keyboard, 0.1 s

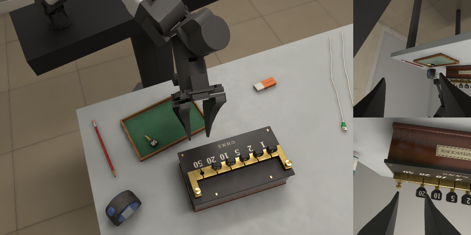R 18 530 266, 15 54 -83, 97 7 22, 36. L 34 494 740, -44 60 -66, 89 22 -40, 75. Camera 648, -4 87 50, 100 5 0

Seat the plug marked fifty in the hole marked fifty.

R> a11 f2 w4 i3 q3 j1
